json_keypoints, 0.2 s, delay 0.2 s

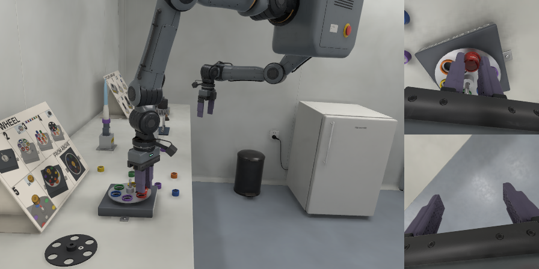R 516 25 164, 1 2 -100, 32 -95 -2, 94. L 131 618 78, 0 -1 -100, -35 94 -1, 24. Base. Camera -610 1079 513, 70 -65 -29, -66 -75 7
{"right": {"points": [514.1, 21.9, 284.2, 497.7, 78.9, 165.4, 533.6, -29.3, 163.2]}, "left": {"points": [131.6, 619.0, 197.9, 123.9, 638.9, 77.7, 139.1, 597.5, 78.0]}, "base": [0.0, 0.0, 0.000]}

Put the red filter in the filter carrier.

{"right": {"points": [513.9, 21.8, 284.2, 497.5, 78.8, 165.3, 533.4, -29.3, 163.1]}, "left": {"points": [134.0, 621.6, 192.2, 131.4, 631.0, 72.2, 137.7, 612.0, 72.3]}, "base": [0.1, 0.0, 0.000]}
